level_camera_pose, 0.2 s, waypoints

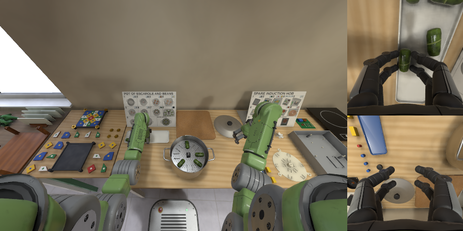R 411 626 343, 0 100 0, -100 0 0, 43, tips 18 -30 146, 18 30 146, -18 30 146, -18 -30 146. L -211 801 441, -7 100 -1, -7 0 100, 23, tips 18 20 146, 18 -20 146, -18 -22 147, -18 18 146. Base. Head 0 49. Camera 828, 0 76 65, 100 0 0
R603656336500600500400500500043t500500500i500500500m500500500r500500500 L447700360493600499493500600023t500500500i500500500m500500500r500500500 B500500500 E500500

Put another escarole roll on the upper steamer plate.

R603656336500600500400500500044i500501500m500501500 L447699361493600500493500600008t500497499i500505498m500508498r500496498 E499500
